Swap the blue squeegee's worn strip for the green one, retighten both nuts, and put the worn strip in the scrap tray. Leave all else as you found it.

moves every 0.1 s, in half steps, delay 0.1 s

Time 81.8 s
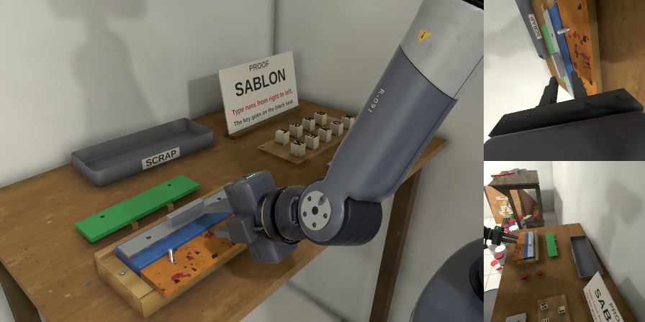C528 R492592376436544563532590469028e554486344

R525500477533500535500
R523506481529500530500
R520518486522500523500
R516532491515500516500
R509540497508502509500
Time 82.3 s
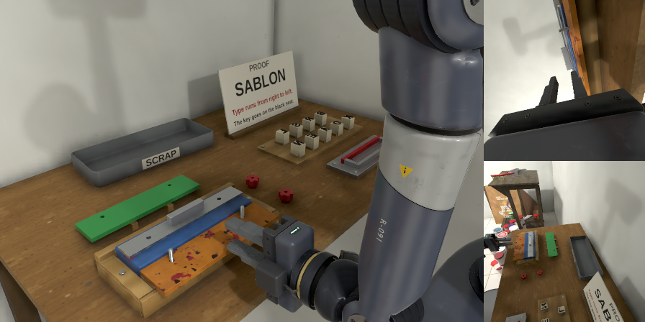C528 R497594370428505569504600496028e534507327

R504544502
R501534501
R501522501
hold
R501502501
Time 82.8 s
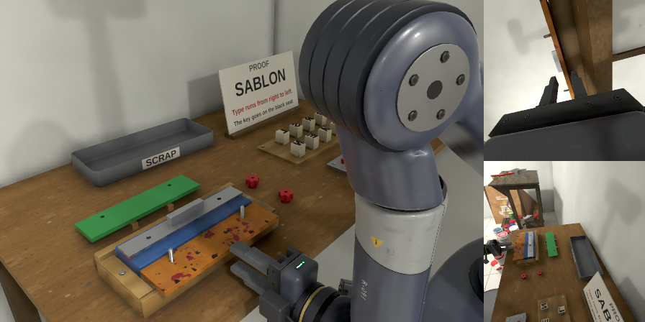C528 R498603369429500570500600500028e526521323

hold
hold
hold
R496500510
R490498518500500500496
R485498519
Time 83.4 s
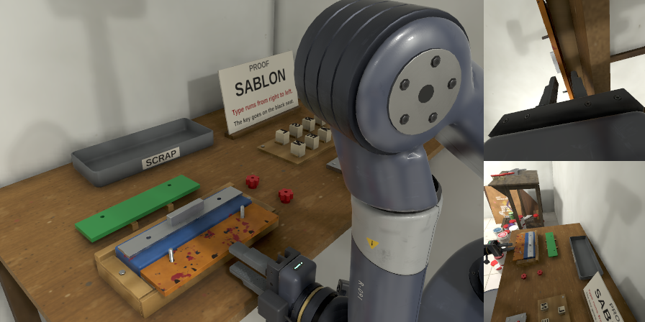C528 R497603371429500570500600500028e526521324

R484498518
R485500517
R490500512
R496498507
R500498503500498500497
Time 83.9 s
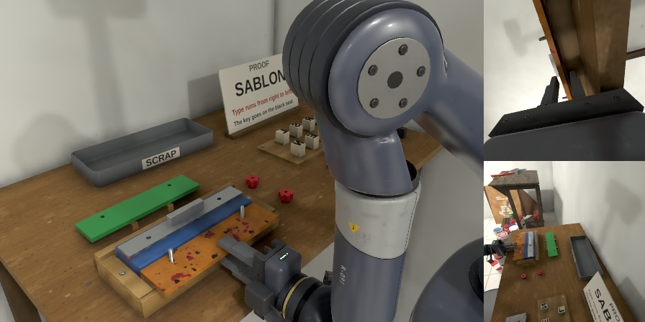C528 R494603375429500570500600500024e524521330

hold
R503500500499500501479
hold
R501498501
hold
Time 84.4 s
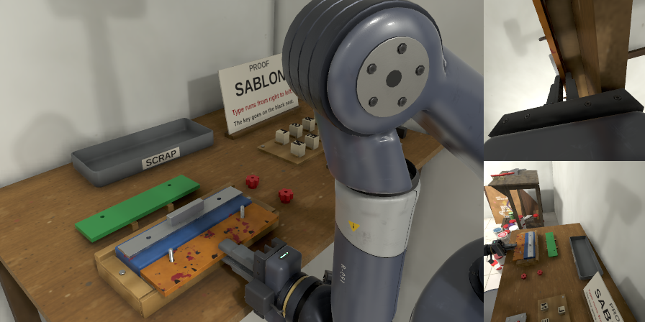C528 R494603375428500570500600500009e524521330

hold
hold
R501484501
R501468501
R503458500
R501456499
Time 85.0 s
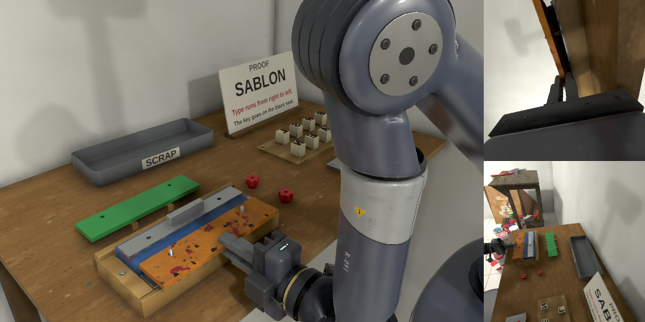C528 R494599375428501570500600499008e526517331

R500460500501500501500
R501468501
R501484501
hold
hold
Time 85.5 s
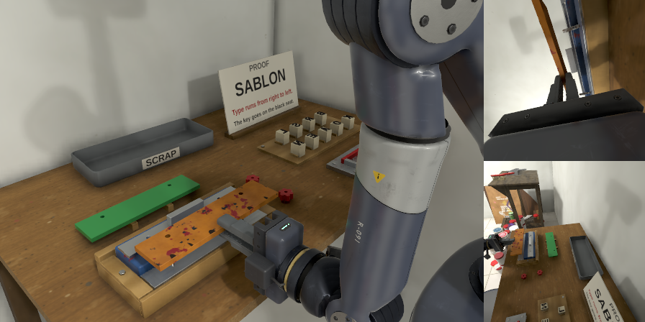C528 R494592375428500570500600500008e531508333

hold
R500482503493500493500
R496466507485500484500
R494452514475502474500
R488448522470502468500
R479454539467500468500
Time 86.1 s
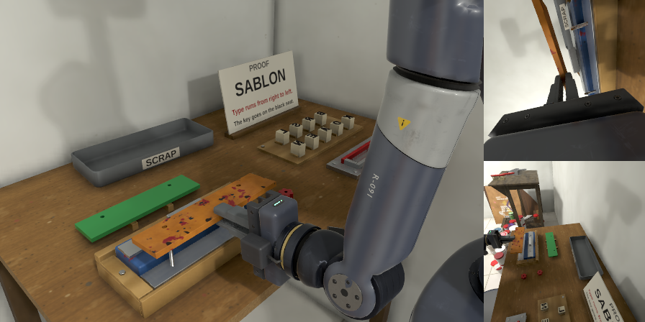C528 R492586376430516569511599489008e544494338

R470468559467500468500
R464478575470502468500
R462484582471502470500
R467488576474500475500
R470488564478500480500
